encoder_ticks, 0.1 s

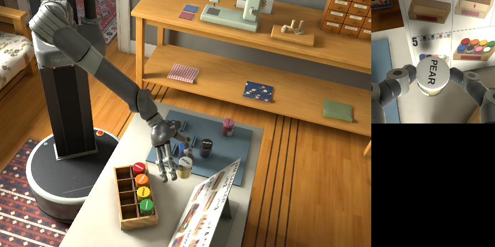R joints 12 61 47 103 39 -28 25, 727 334 965, 62 43 -66, 57 -82 0, 43, tips 0 -35 176, 30 100 175, 0 31 178, -30 98 176. Torso joints 855. Base. Camera 1603 -92 2087, -65 31 -69, 35 93 8
2186,2746,2578,3217,2491,1730,2336,43,0,-35,176,30,100,175,0,31,178,-30,98,176,855,0,0,2048

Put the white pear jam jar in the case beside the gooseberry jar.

2257,2748,2582,3225,2427,1786,2314,28,0,-19,172,30,100,175,0,10,171,-30,98,176,855,0,0,2048
